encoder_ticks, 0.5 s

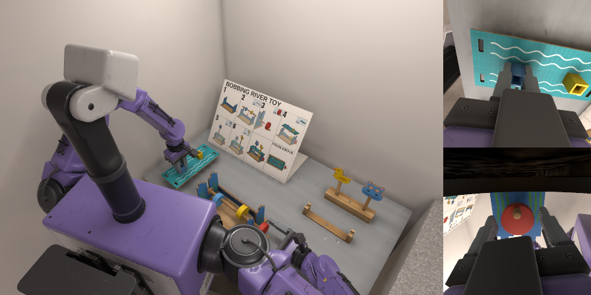R joints 85 115 43 129 7 -54 48, 282 -243 63, 40 90 -16, -91 38 -16, 72. L joints 141 -11 9 111 13 -34 86, 456 155 50, 0 0 -100, 93 -38 0, 22. Torso joints 740. Base. Camera -171 -330 898, 65 30 -70, 36 -93 -7
3015,3357,2541,3511,2130,1432,2596,72,3652,1927,2153,3312,2201,1666,3027,22,740,0,0,2048

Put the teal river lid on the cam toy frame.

2984,3379,2696,3427,2125,1194,2709,36,3838,1977,2232,3340,2190,1480,2970,0,740,0,0,2048
